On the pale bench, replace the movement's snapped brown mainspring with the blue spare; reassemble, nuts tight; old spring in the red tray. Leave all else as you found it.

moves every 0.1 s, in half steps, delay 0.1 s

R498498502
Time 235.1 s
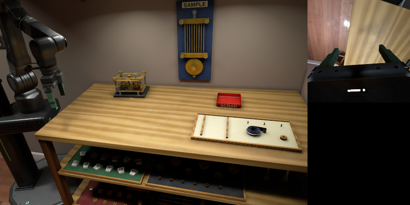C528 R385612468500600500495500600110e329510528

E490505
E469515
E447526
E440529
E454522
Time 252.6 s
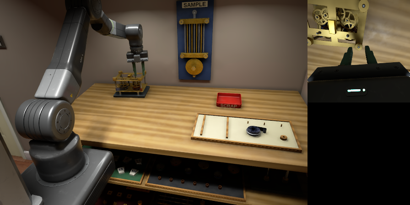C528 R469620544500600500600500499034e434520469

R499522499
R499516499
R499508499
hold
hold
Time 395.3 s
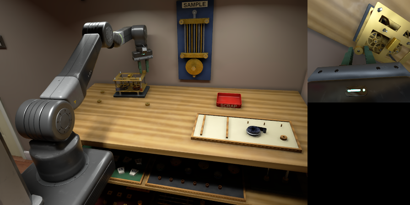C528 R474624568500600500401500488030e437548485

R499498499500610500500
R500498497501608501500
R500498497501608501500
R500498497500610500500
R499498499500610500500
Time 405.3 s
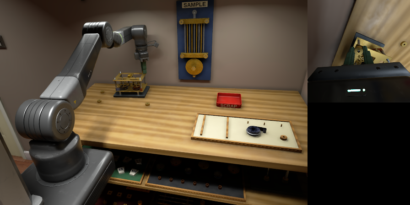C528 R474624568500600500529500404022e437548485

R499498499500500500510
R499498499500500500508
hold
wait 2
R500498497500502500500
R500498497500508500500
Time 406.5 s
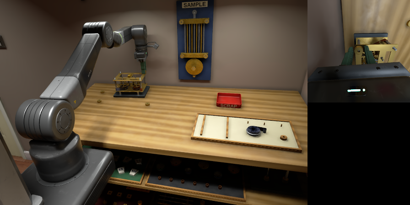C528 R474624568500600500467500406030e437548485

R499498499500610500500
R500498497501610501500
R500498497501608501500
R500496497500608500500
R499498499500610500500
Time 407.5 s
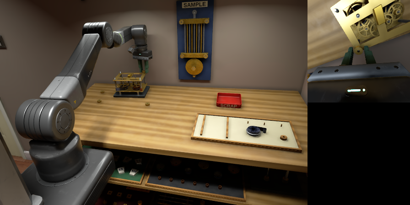C528 R474624568500600500429500571030e437549485

R500498497503608500500
R500498497501608499500
R499500499500602500500
R499498499500564500500
R500498497500524500500
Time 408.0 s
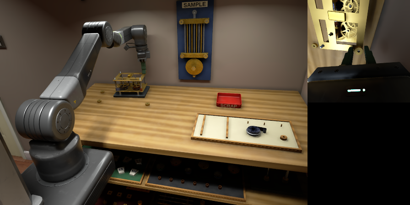C528 R474624568500600500517500599030e437548485

hold
hold
R499498499500498500470
hold
hold
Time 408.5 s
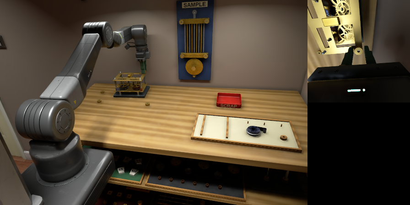C528 R474624568500600500521500598023e437549485

hold
R499498499500492500500
R499498499500456500500
R500498497500416500500
R500498497500394500500
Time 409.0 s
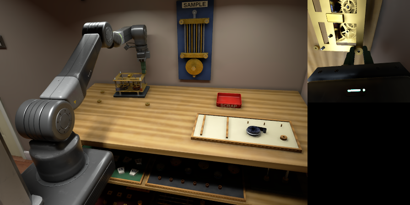C528 R474624568500600500489500599022e437548485

R499498499500390500500
R499496499500392500500
R499496499500392500500
R499496499500390500500
R499496499500390500500
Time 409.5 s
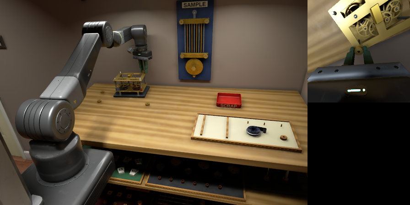C528 R474624568500600500410500543022e437548484

R499496499500392500500
R499496499500392500500
R499496499500390500500
R499494499500390500500
R499494499500392500500
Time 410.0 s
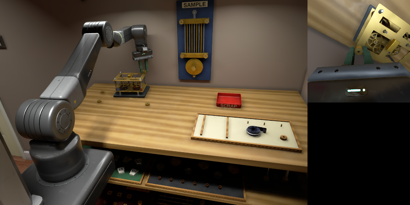C528 R474624568500600500415500447022e437548484

R499494499500392500500
R499494499500390500500
R499494499500390500500
R499494499500390500500
R499498499500398500500
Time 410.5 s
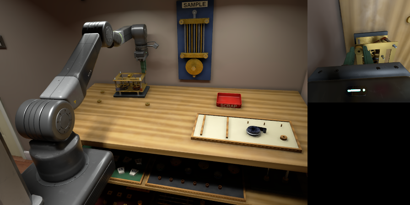C528 R474623568500600500501500400022e437548485

R499498499500436500500
hold
hold
hold
R500490497
R500482494
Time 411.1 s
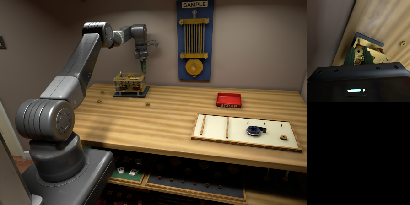C528 R474623568500600500528500404022e437548485

R506472486501504499500
R516470473501514499500
R530474454500538500500
R541486439500566500500
R543498435500586500500
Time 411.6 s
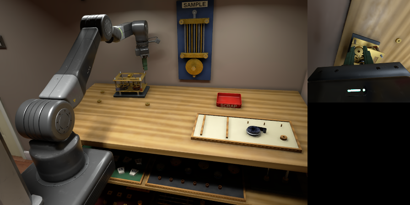C528 R479617561501600500509500400022e440536478

R540508438500596500500
R537518444500600500500
R536524445500600500500
R533532448500600500500
R531538452500600500500
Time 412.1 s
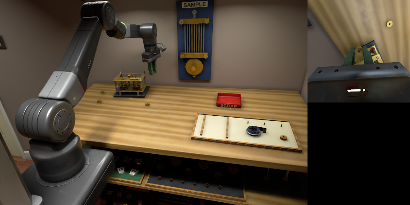C528 R490622546501600500427500431022e445528472

R527548459500600500500
R523558463500598500500
R519572470500584500500
R516580476500566500500
R507576484500538500500
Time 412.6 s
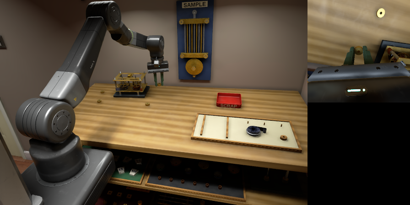C528 R497638537500600500400500509022e451532472

R501562493
R500542497
R499526499
R499514499
R499506499501500499500
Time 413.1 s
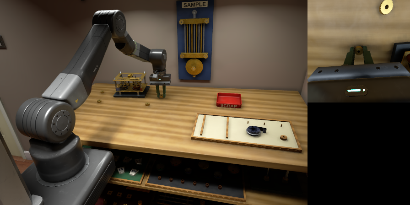C528 R497651535500600500402500520022e453538475

R499502499
hold
hold
R499498499
hold
hold
hold
R499498499500500500512
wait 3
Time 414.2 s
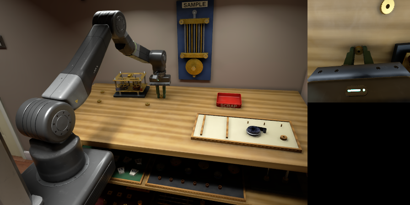C528 R497651535501600500402501520022e452538475

hold
hold
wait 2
R499490499
R499480499
R497458500
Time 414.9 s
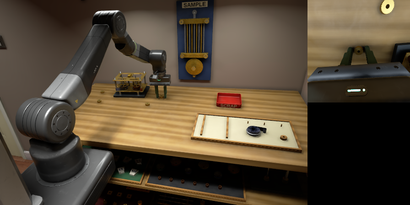C528 R497650535501600500402501520034e452537474

R494436500
R483412506
R469398514
R448398527
R430408538
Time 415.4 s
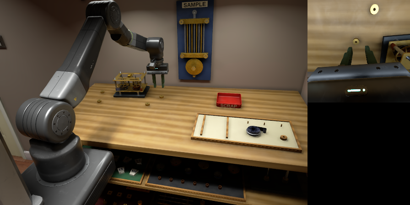C528 R493630538501600500402501520034e446525469

R413426546
R402446552
R398466556
R399484555
R411500546
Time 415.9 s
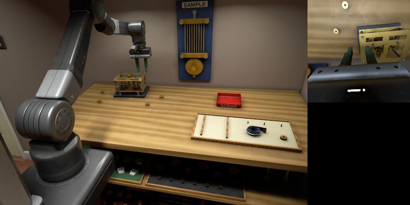C528 R468615552501600500402501520034e432524473

R429508536
R452514525501500501500
R472516514
R487512504
R496508501
